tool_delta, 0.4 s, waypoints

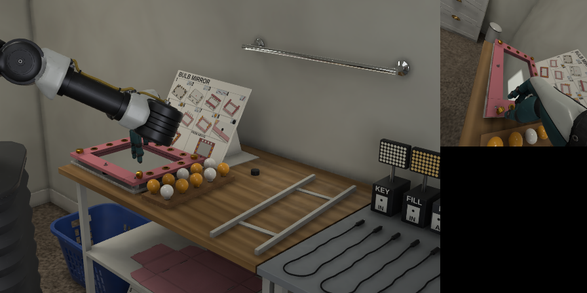R -261 660 1770, 0 100 0, -31 0 95, 13, tips 15 26 127, 24 69 129, 5 39 109, -10 41 61, -22 40 55. Base. Camera 779, 0 34 94, 100 1 0

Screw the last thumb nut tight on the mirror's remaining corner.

R500499501500500500557t501462495i491537494m502503468r500500503l500499504 B500500500
